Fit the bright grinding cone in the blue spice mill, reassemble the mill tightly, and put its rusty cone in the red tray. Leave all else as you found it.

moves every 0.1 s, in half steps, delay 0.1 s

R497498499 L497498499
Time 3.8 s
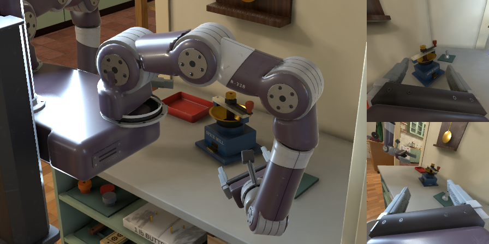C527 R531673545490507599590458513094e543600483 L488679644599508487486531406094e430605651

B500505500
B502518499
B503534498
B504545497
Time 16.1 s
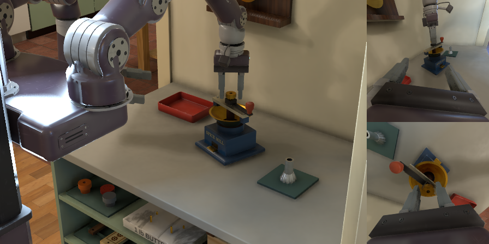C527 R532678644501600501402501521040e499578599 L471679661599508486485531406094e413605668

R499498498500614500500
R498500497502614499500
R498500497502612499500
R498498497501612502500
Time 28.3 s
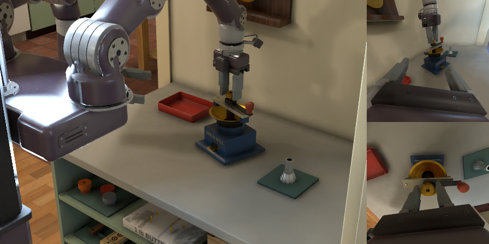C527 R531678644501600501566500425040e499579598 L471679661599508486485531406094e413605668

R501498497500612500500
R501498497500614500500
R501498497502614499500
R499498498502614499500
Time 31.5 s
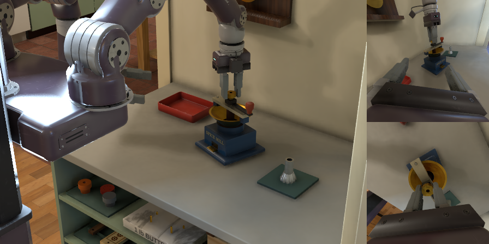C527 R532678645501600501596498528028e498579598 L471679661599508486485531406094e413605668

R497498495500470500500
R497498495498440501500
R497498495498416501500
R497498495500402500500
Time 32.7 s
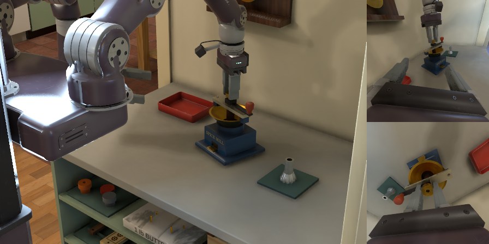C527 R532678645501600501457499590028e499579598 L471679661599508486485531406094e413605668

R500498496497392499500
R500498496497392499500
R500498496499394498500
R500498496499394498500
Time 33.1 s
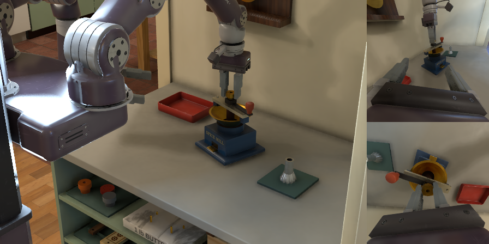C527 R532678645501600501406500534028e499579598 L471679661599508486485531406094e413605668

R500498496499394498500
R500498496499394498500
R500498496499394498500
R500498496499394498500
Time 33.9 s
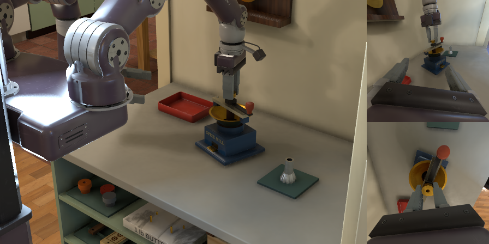C527 R532678645501600501464501407028e499579598 L471679661599508486485531406094e413605668

R498498497500394500500
R498498497500398500500
R498498497500412500500
R498498497500430500512
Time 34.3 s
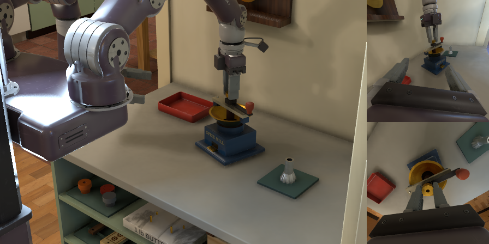C527 R532677645501600501538500408028e498579598 L471679661599508486485531406094e413605668

R498498497500460500500
hold
Re504498509
hold
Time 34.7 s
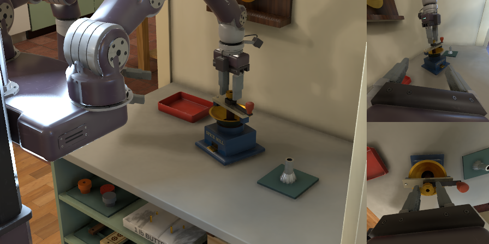C527 R531677644501600501566500425040e498579598 L471679661599508486485531406094e413605668

hold
hold
R499498498500546500500
R499498498500592500500
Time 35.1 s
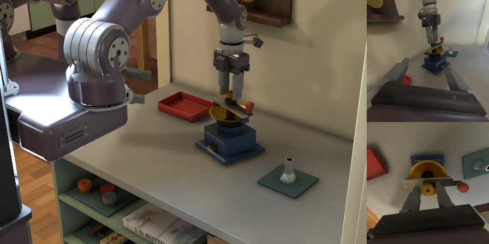C527 R532678645501600501566500425040e499579598 L471679661599508486485531406094e413605668

R501498497500612500500
R501498497502614499500
R501498497502614499500
R499498498500612500500
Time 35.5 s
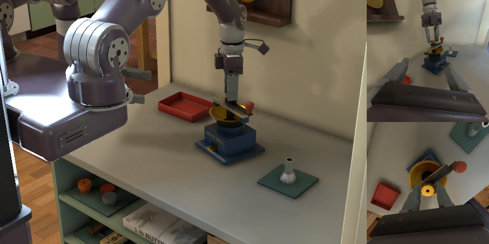C527 R532678645501600501498501400040e499579598 L471679661599508486485531406094e413605668

R499498498500612500500
R498498497500614500500
R500498496501614502500
R500498496501614502500
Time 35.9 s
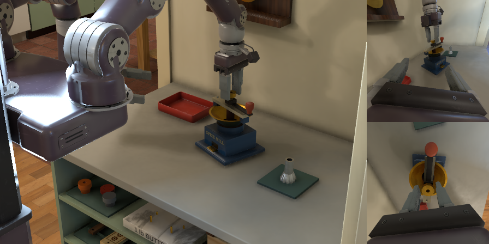C527 R532677645501600500425501434040e499579598 L471679661599508486485531406094e413605668

R501498497500614500500
R499498498500614500500
R498500497502614499500
R498498497502614499500
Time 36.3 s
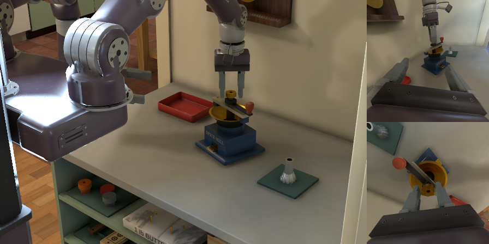C527 R532678644501600500401501511040e499579598 L471679661599508486485531406094e413605668

R498498497500612500500
R499498498501612502500
R499498498501614502500
R498498497502614499500
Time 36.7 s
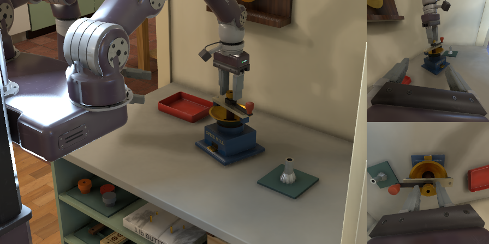C527 R532678644501600500441500580040e499579598 L471679661599508486485531406094e413605668

R498498497502614499500
R499498498500614500500
R499498498501614502500
R499498498502612499500
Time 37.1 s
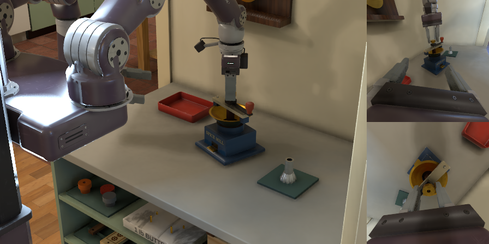C527 R532677644501600500520500598040e499579598 L471679661599508486485531406094e413605668

R499498498502612499500
R499498498502608499500
R499498498500586500500
R499498498500558500500
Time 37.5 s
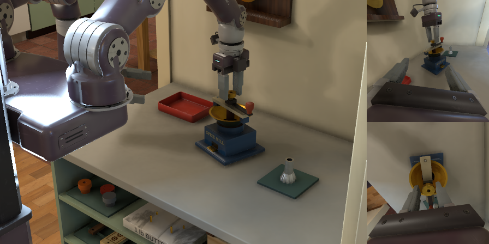C527 R531678644501600500585499553040e498579598 L471679661599508486485531406094e413605668

R499498498500530500500
Re504494502
hold
R498500497500498500460
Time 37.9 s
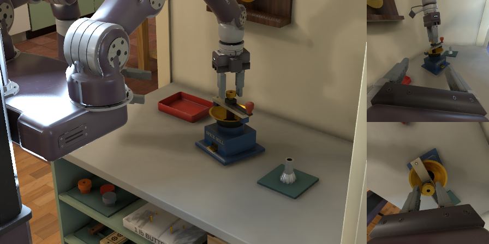C527 R531677644501600500596499527040e499579598 L471679661599508486485531406094e413605668

hold
R498498497
hold
R497498495500496500500
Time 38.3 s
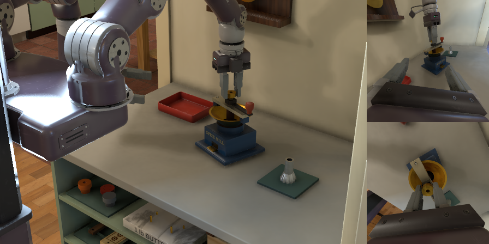C527 R532678645501600500596499528028e499578598 L471679661599508486485531406094e413605668

R497498495500468500500
R497498495500438500500
R497498495500412500500
R497498495500396500500
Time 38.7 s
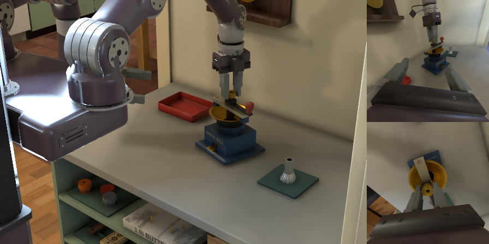C527 R532678645501600501588498548028e499578598 L471679661599508486485531406094e413605669

R497498495498388501500
R497498495498388501500
R497498495498388501500
R498498494498388501500
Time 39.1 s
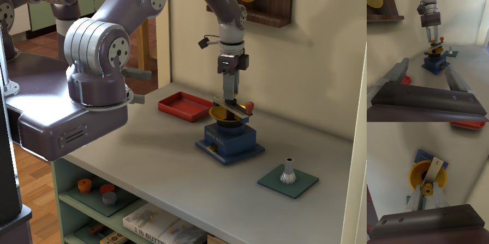C527 R532678645501600501529499596028e499578598 L471679661599508486485531406094e413605669

R498498494497386499500
R498498494499386498500
R498498494497388499500
R500498496497388499500
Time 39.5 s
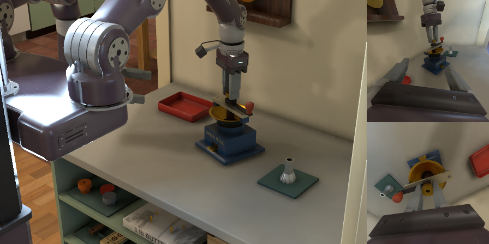C527 R532677645501600501450499587028e499578598 L471679661599508486485531406094e413605668

R500498496497388499500
R500498496499388498500
R500498496499388498500
R500498496499388498500
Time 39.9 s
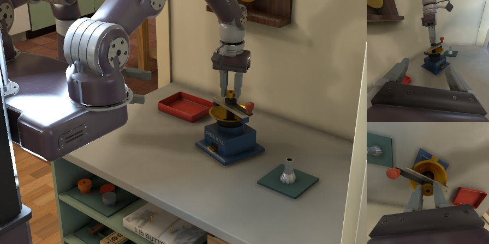C527 R532677645501600501403500523028e499578598 L471679661599508486485531406094e413605668

R500498496499388498500
R500496496499390498500
R500496496499388498500
R500494496499388498500
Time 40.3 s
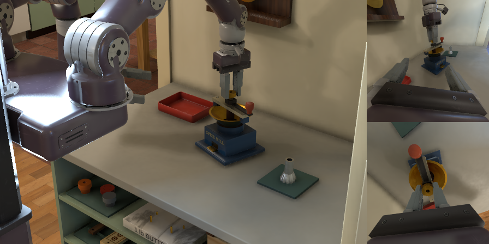C527 R532677645500600501416501446028e499579598 L471679661599508486485531406094e413605668

R498494497499388498500
R499494498499390498500
R498492497500390500500
R498492497500388500500
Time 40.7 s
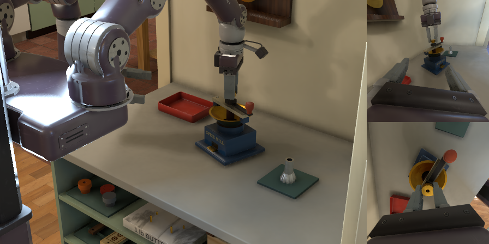C527 R532677645501600500482501402028e499579598 L471679661599508486485531406094e413605668

R499494498500388500500
R499498498500398500500
R499498498500436500500
R499496498500474500500
